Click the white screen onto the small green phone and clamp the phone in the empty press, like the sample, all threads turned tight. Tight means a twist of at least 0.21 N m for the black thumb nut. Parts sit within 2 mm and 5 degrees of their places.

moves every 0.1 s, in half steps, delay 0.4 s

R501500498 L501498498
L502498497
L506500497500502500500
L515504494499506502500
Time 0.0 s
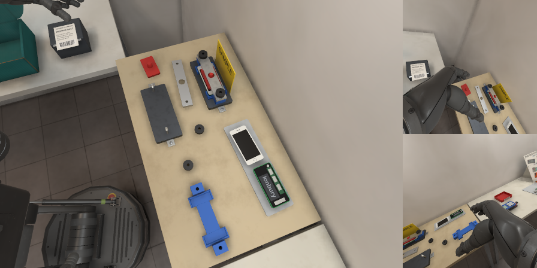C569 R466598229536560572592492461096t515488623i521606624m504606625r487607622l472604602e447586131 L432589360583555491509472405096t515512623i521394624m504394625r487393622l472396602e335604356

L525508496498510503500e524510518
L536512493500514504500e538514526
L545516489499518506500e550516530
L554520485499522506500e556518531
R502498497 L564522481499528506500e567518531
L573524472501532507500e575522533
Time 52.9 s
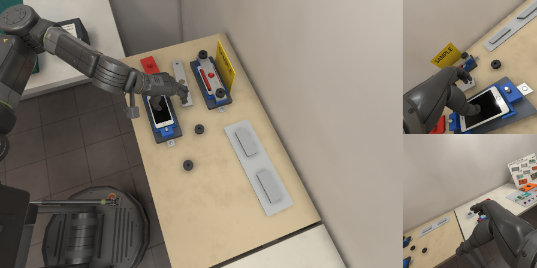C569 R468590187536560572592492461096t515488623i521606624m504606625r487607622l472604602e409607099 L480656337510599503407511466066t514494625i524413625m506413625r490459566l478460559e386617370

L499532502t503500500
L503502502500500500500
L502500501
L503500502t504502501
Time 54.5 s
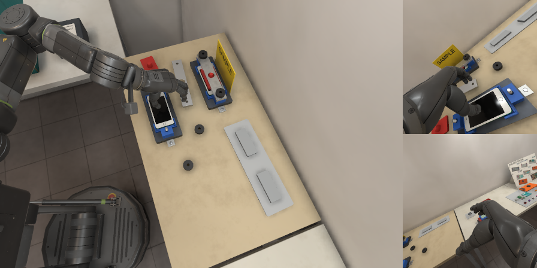C569 R468590187535560572592492461096t515488623i521606624m504606625r487607622l472604602e409607099 L480651338510599503406510466066t516494624i524413625m506413625r490459566l478460559e385616370

hold
Li500499500
Lt499503501i498495501m499510498
Lt499510500i495488500m498531483
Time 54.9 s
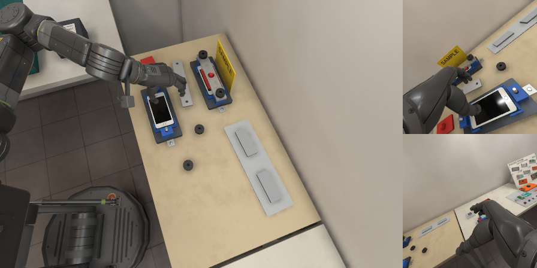C569 R468590187536560572592492461096t515488623i521606624m504606625r487607622l472604602e409607099 L479649340510599503406510466066t516494624i524413625m506413625r490459566l478460559e384616370

Lt500515499i494485499m499539464
Lt500514498i493488497m501531454
Li496494498
Li498498499
Lm500501495
hold
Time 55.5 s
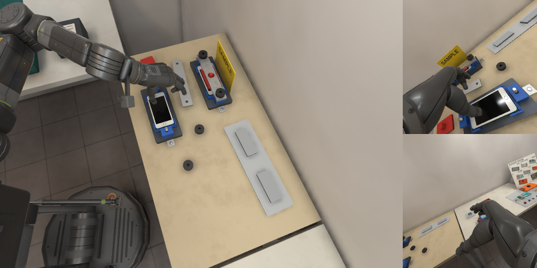C569 R468590187535560572592492461096t515488623i521606624m504606625r487607622l472604602e409607099 L479649340510599503406510466066t515503625i519401626m505443608r490459566l478460559e384616370

Lm500500499
hold
hold
hold
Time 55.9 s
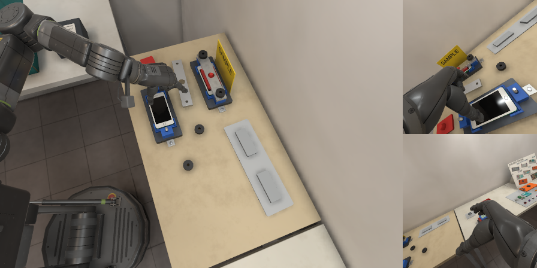C569 R468590187535560572592492461096t515488623i521606624m504606625r487607622l472604602e409607099 L479649340510599503406510466070t515512623i515396624m506457575r490459566l478460559e384616370

L486502508498498499500t500491501i499504501
L474504518494498499500t500485501i499510501
L463504525490498497500t500485499i500512501
L459504528486498497500t500488493i500509499
L454506534484498496500t501487485i501509491
L448508540482498495500t501490485i500511485
L450510545482498495500t501491489i501511484
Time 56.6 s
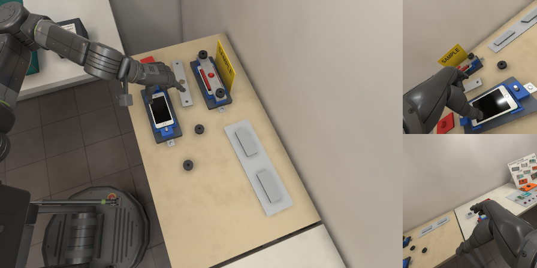C569 R468590187535560572592493461096t515488623i521606624m504606625r487607622l472604602e409607099 L477650341510599501407510465060t515504624i515401626m506456575r490459566l478460559e380615370

L453510552481498496500t501490495i501510490
L459510557480496495500t501493499i501506498e434494479
L464510560480496495500t500494498i501506497m500500499r500500499
L476512564480496495500t500501499i501503499m500500499r499500500
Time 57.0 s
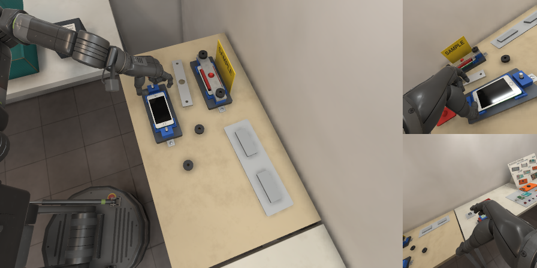C569 R468590187535560572592492461096t515488623i521606624m504606625r487607622l472604602e409607099 L468651347513599492407509463035t516486611i515417618m506456575r490459566l478460559e365612369

L485512567481498496500t500500499i501503499m501500500
L494510568482498495500t500500501m500500501
L498508565484498496500t500499500i500502500
L501508560484498496500t500491497i501511496m500500498r500500498l501500499
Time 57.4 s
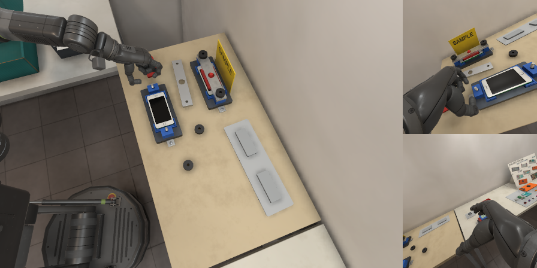C569 R468590187536560572592492461096t515488623i521606624m504606625r487607622l472604602e409607099 L460653357517596479409507460021t517478607i516427609m506456574r490459566l478460559e351610365

L500508553486498497500t500499500i499500500m500500499r501500500l501500501
L502510542490498497500
L501514531494498499500i499494502m500500501r500500501
L502516517496498500500
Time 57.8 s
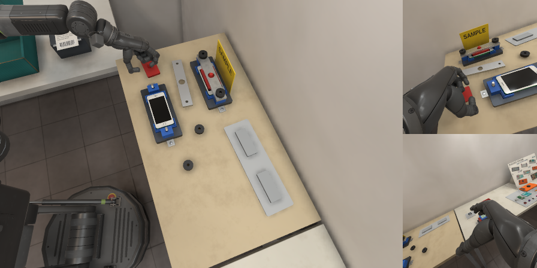C569 R468590187536560572592492461096t515488623i521606624m504606625r487607622l472604602e409607099 L458655371520592466409505458018t517477606i517430607m506456575r490460566l478460559e349611364

L501516510
hold
L502504501500500500500
L501498498
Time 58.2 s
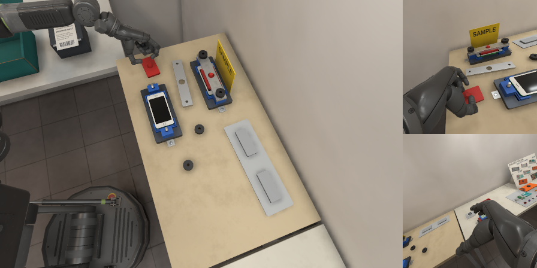C569 R468590187536560572592492461096t515488623i521606624m504606625r487607622l472604602e409607099 L458657379522589461410503457017t517475606i517430607m506456574r490460566l479461560e351612365

hold
hold
hold
L502510501
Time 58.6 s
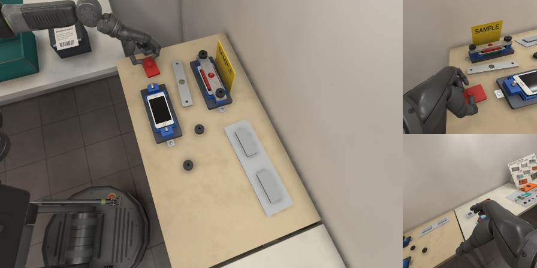C569 R468590187536560572592492461096t515488623i521606624m504606625r487607622l472604602e409607099 L458660380522589460410503456018t517476606i517430607m506457574r490460566l479460560e352613365

L502520501
L503526499
L501526498
L501524498
L501520498
L501510498
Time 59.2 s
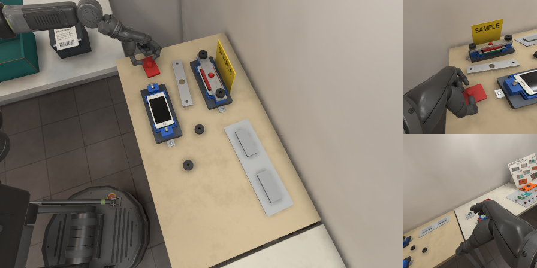C569 R468590187536560572592492461096t515488623i521606624m504606625r487607622l472604602e409607099 L458662380522589460410503456018t517476606i517430607m506457574r490460566l479460560e352613365

L501504498
hold
Lt500498500i500503500
Lt501495500i501505500
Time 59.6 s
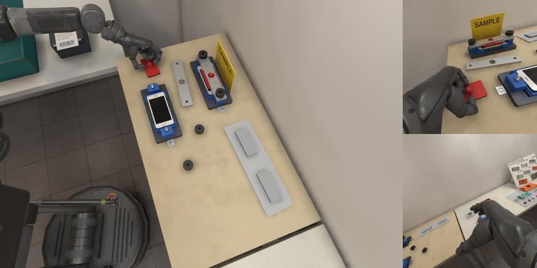C569 R468590187536560572592492461096t515488623i521606624m504606625r487607622l472604602e409607099 L458667380522589460410503456018t517476606i517430607m506457574r490460566l479460560e352613366

hold
Li500505500
Li499500500
Li500499500
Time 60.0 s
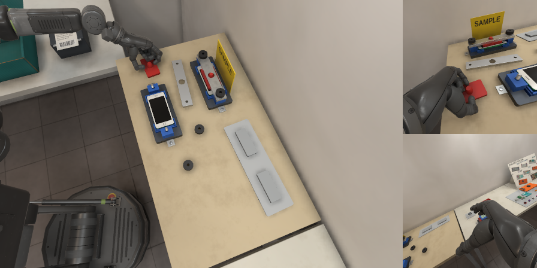C569 R468590187536560572592492461096t515488623i521606624m504606625r487607622l472604602e409607099 L458667380522589460410503456016t517475606i517431608m506457574r490460566l479460560e352613366

Lt500498500
Lt499497500
Lt500497500
Lt500497500
hold
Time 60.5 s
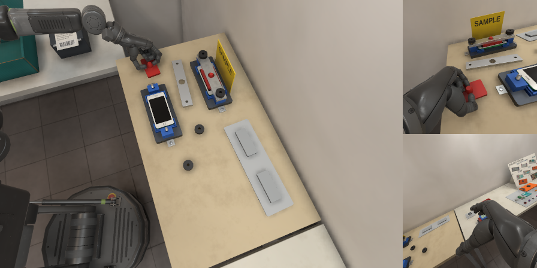C569 R468590187536560572592492461096t515488623i521606624m504606625r487607622l472604602e409607099 L458667380522589460410503456010t518470606i517433608m506457574r490460566l479460560e353613366

hold
hold
Lt500499500
hold
Lt499502500i500502499l500500499
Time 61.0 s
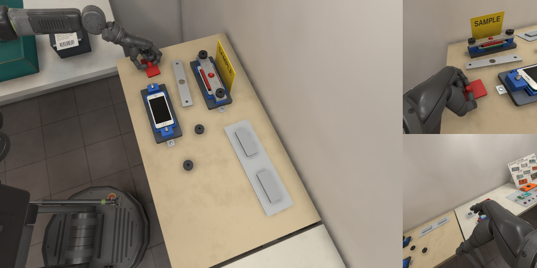C569 R468590187536560572592492461096t515488623i521606624m504606625r487607622l472604602e409607099 L458667380522589460410503456007t518467606i518433608m506457574r490460566l479460560e352613366

Lt499501499i500503499m500500498r500500497l500500497
Lm500500497
Lm500500497r500500497
Lt500499500m500500497r500499497l500500498
Lm500500497
hold
Ll500500499
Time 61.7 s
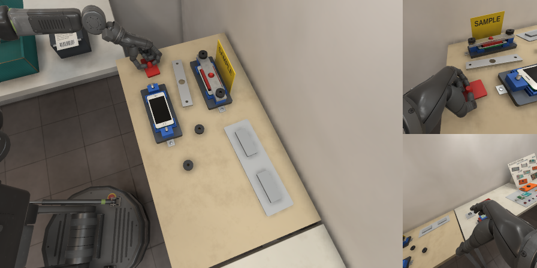C569 R468590187536560572592492461096t515488623i521606624m504606625r487607622l472604602e409607099 L458667380522589460410503456007t517468605i518435607m506456572r490460563l479460557e352613366

hold
L501486498
L501464498
L502434497e490504497
L501406494501502498500
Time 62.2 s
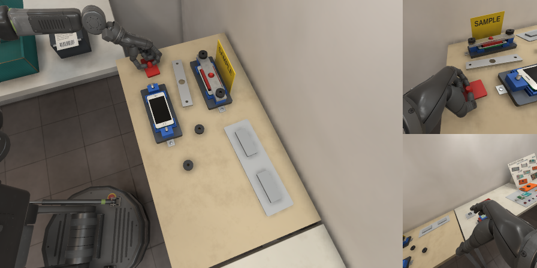C569 R468590187536560572592492461096t515488623i521606624m504606625r487607622l472604602e409607099 L458667380522589460410503456007t517467606i518435607m506456568r490459561l478460555e352613366

L508406473i500502500
L515432440500504500500t500498499m500500499r500500499l501499499
L526464409499506502500
L532484394499508502500t501497499i501503499m500499498r500499498l500499498
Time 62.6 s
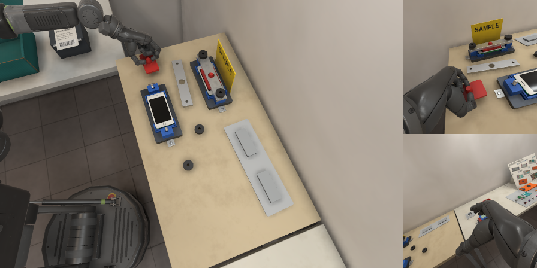C569 R468590187536560572592492461096t515488623i521606624m504606625r487607622l472604602e409607099 L458659380522589460410503456007t517467606i518435607m506456568r490459561l478460555e352613365

L532494390500508500500m500499498r500499498
L532498390500508500500m500499498
L530498389500506500500
L531498391498506499500i500502499e542508512
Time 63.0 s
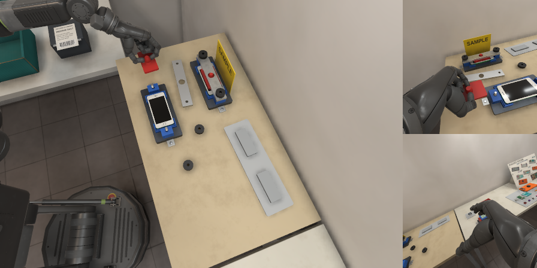C569 R468590187536560572592492461096t515488623i521606624m504606625r487607622l472604602e408607099 L462647365521589459409503460006t517467606i518436608m506456567r490459560l479459554e353612366

L528510401498506499500
L522530423498506499500t500497499i500503499
L514544451
L506544476
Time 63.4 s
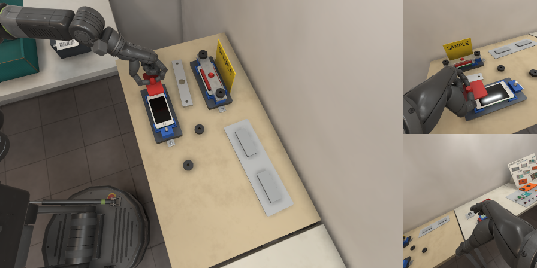C569 R468590187536560572592492461096t515488623i521606624m504606625r487607622l472604602e409607099 L468647344519589458407503464006t518467606i518436608m506455565r490458558l478459553e358611367

L501530494
L498516499
hold
hold
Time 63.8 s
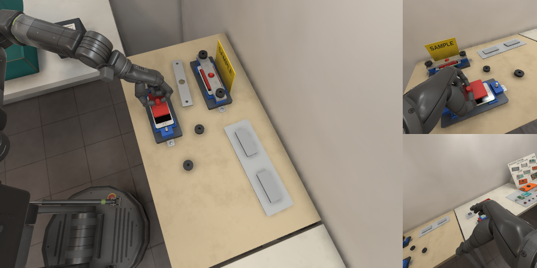C569 R468590187535560572592492461096t515488623i521606624m504606625r487607622l472604602e409607099 L471653333518588457406503466006t518467606i518436608m506455565r490458558l478459553e363612369

hold
hold
L500498500502498501500
L499500502502496501500
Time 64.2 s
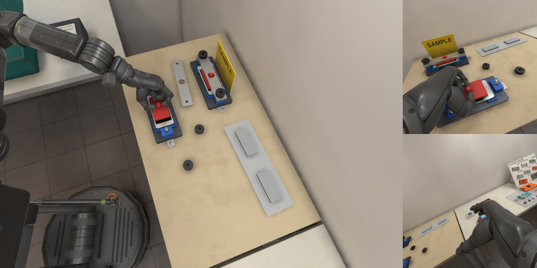C569 R468590187535560572592492461096t515488623i521606624m504606625r487607622l472604602e409607099 L471656333518588457406503466006t518467606i518436608m506455565r490458558l478459553e364612369

L499504502502496501500
L499508502
L500508500
L500510500
L500510500
L500510500
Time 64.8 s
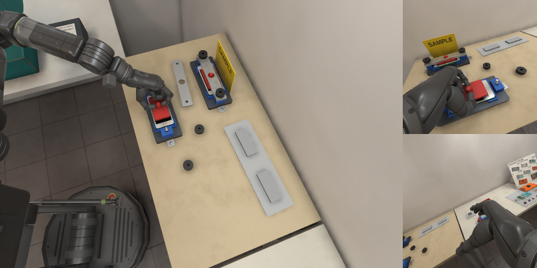C569 R468590187535560572592492461096t515488623i521606624m504606625r487607622l472604602e409607099 L471657333519589458407503465006t518467606i518436608m506455565r490458558l478459553e364612369

L500506500
hold
hold
Lt500499500i500502499m500501501
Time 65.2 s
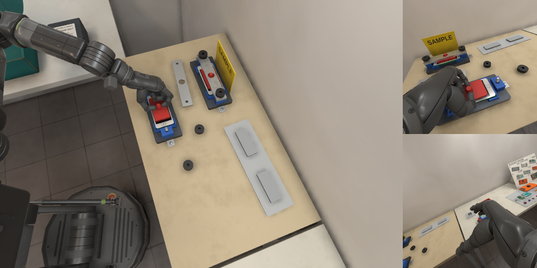C569 R468590187536560572592492461096t515488623i521606624m504606625r487607622l472604602e409607099 L471659333519589458407503464006t518467606i518436608m506455565r490458558l478459553e364612369

Lr500500501l501500501
L501502498m500501502
Ll501501501
hold
L500498500
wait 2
Lm500500501r500501501l500500501
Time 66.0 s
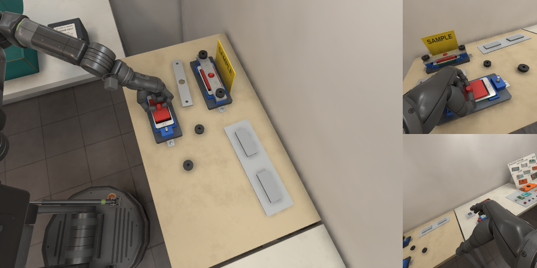C569 R468590187536560572592492461096t515488623i521606624m504606625r487607622l472604602e409607099 L471660333519589458407503464006t518467606i518436608m506456567r490458559l479460554e364612369

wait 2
L501500498t500494498i501505498
Lt501490496i502509496m500500499r500499499l500500499
Lt501488494i502511494m500500497r500499498l500499498
Lt501491496i502509496m500500498r500500498
Lt500497499i500503499m500500501r500501500l501500500
Lt500501500i500499500r500501501l500500501
Lt500502500r500500502
Lt500503501i500498500r500500501l500500501
Lt500504502i500497500
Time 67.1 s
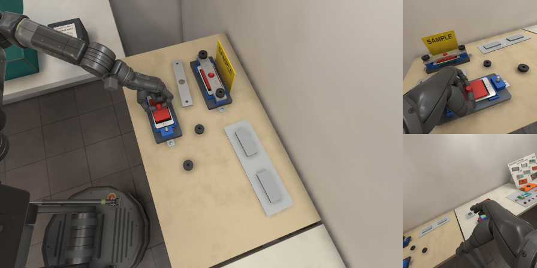C569 R468590187536560572592492461096t515488623i521606624m504606625r487607622l472604602e409607099 L471660333519589458407503464005t518466606i518436608m506456566r490458559l478459553e364612369

Lt499507502i499495500m500500501r500500501l500501501
Lt499509502m500500503r500500502l500500502
L501500498t498510501m500500505r500501503l500500502
Lt498508500r500501503l500500502
L501498498t498506499m500500503r500501503l500500502
L500484500
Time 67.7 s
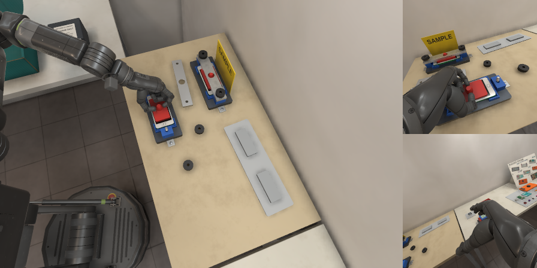C569 R468590187536560572592492461096t515488623i521606624m504606625r487607622l472604602e409607099 L471660333519589458407503464012t518471607i517431608m506456569r491459561l478460555e364612369

L502468501t499502500r499500502l501501502
L503454504t500497500
L505450507t501496500
L508458511t501496500
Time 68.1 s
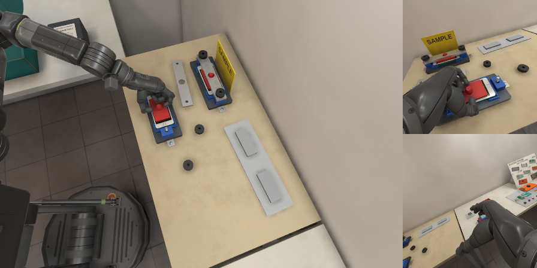C569 R468590187535560572592492461096t515488623i521606624m504606625r487607622l472604602e409607099 L471660333518589458407503464022t517480606i517430608m506457573r491460565l478460558e364612369

L509474512
L506488510
L503494504
hold
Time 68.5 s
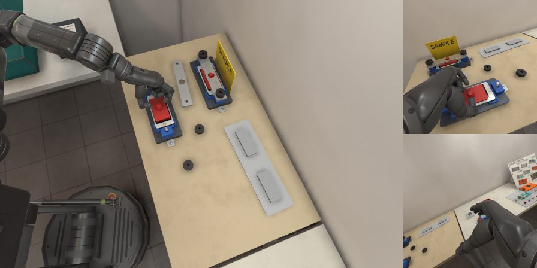C569 R468590187536560572592492461096t515488623i521606624m504606625r487607622l472604602e409607099 L471652334519589458407503464020t516478606i517430608m506457574r490460566l479461559e364612369

hold
hold
Lt500500501i500499502m500500501
Lt501505508i500492511m499499512
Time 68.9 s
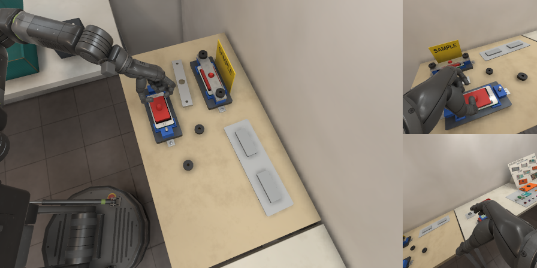C569 R468590187535560572592492461096t515488623i521606624m504606625r487607622l472604602e409607099 L472649336519589458407503464018t517476606i517430608m506457574r490460566l479461559e365612369

Lt501517516i501479517m498491532
Lt501529516i504470514m499463547
Lt499529509i506475505m501440538
Lt498520501i506488499m502453519
Lt497509498i504496499m502471502
Lm500489499
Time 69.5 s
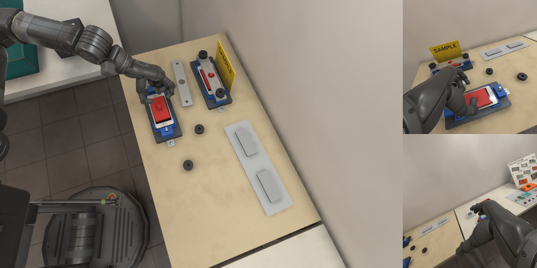C569 R468590187535560572592492461096t515488623i521606624m504606625r487607622l472604602e409607099 L472649336519589458407503464038t518487619i517414623m505454597r490460566l479461559e365612369

hold
Lm500497500
hold
hold
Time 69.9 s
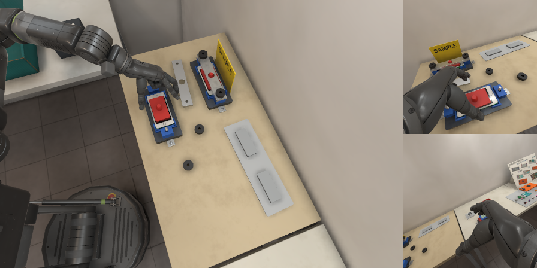C569 R468590187536560572592492461096t515488623i521606624m504606625r487607622l472604602e409607099 L472649336519589458407503464096t516511623i523397625m506398625r490460566l479461559e365612369

hold
L508498511505502503500t500490502i500504501m500505500
L516500525513502505500t500484502i500510501m500510500
L524500539519504506500t500483501i500512501m500512500
L529500546524506506500t500488500i500512500m500512500
L533500555527508508500t500489500i500511500m500512500
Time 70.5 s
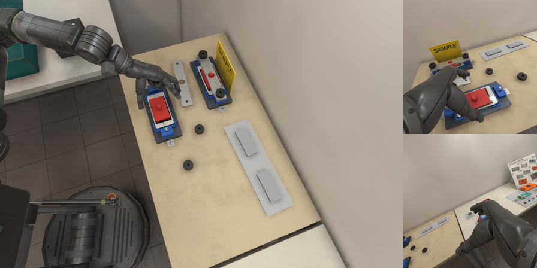C569 R468590187535560572592492461096t515488623i521606624m504606625r487607622l472604602e409607099 L472649336519589458407503464096t515512623i524394624m506394625r490460566l479461559e365612369

L535500561529508509500t500492500i500511500m500512500
L536500563532508509500t500492500i500511500m500512500
L535502561532506509500t500493500i500501500m500501500
L531508554529506509500t502477496i499507499m500507498r500499498l500500498
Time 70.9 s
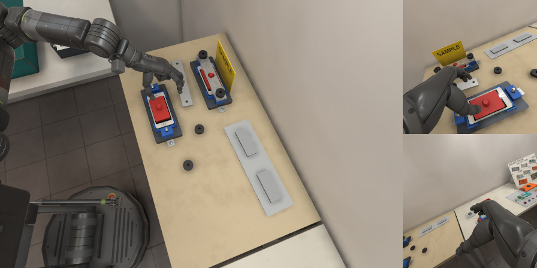C569 R468590187536560572592492461096t515488623i521606624m504606625r487607622l472604602e409607099 L477649344514594470405503468070t515493624i524409626m506408625r490460566l479461559e370613370

L527514545524506506500t500499500i500503500m500503500r500499500l500500501
L520520534518504505500t501489498i499510499m500510499r500499499l500500499
L514524524514502503500t499511501i500501500m500500501r500500501l500500501
L507524513
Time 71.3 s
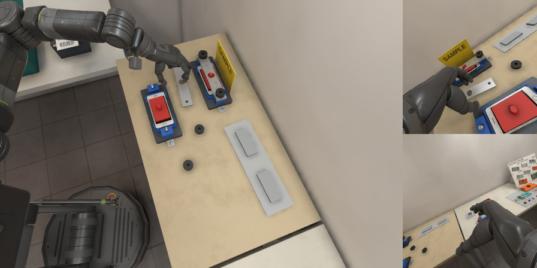C569 R468590187536560572592492461096t515488623i521606624m504606625r487607622l472604602e409607099 L483650357506599489404503473050t515483624i524418626m506418625r490460566l479461559e379615370

L502522505m500497501
L500514500
hold
hold
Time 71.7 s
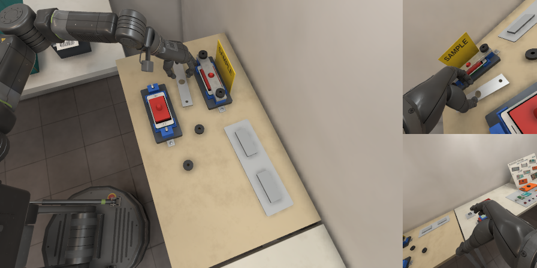C569 R468590187535560572592492461096t515488623i521606624m504606625r487607622l472604602e409607099 L487655364502600500403502476037t515477624i523425625m506425625r490460566l478461559e385617370

hold
hold
hold
hold
L498496499
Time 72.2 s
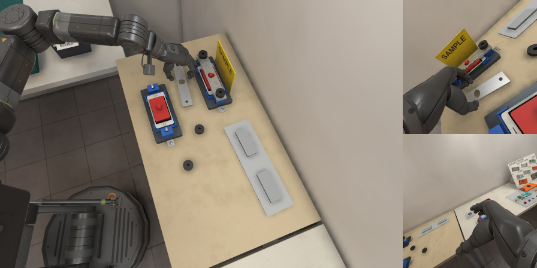C569 R468590187535560572592492461096t515488623i521606624m504606625r487607622l472604602e409607099 L487657364503600501403503476046t515484624i523423625m506423625r490460566l478461559e385617370

L498494499
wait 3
L501510498
L501524498
L501530498
L500528500
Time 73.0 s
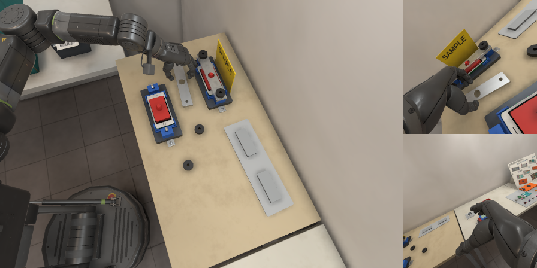C569 R468590187535560572592492461096t515488623i521606624m504606625r487607622l472604602e409607099 L487657364503600501403503476046t515484624i523423625m506423625r490460566l478461559e385617370

L500524500
L500522500
hold
L499504497
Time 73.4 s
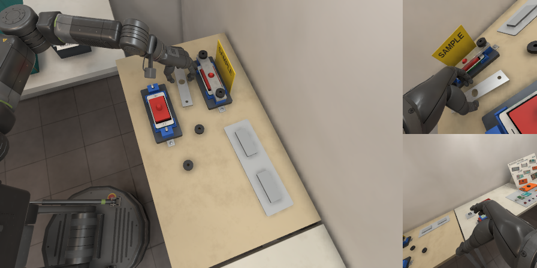C569 R468590187535560572592492461096t515488623i521606624m504606625r487607622l472604602e409607099 L487661364503600501403503476046t515484624i523423625m506423625r490460566l478461559e385617370

hold
Lt500495501i500504501m500505500
Li500504501
Li500505500m500505500
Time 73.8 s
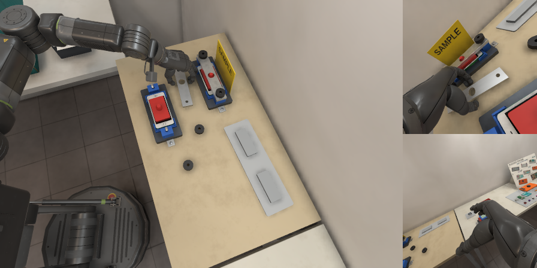C569 R468590187535560572592492461096t515488623i521606624m504606625r487607622l472604602e409607099 L487665364503600501403503476045t514484624i523423625m506423625r490460566l478461559e385618370

Lt501494500i500507500m500505500
Lt501494500i500507500m500500499
Lt501494500i500506500m500499500
Lt501496499i500500499
Lt501494499i500504499m500504500
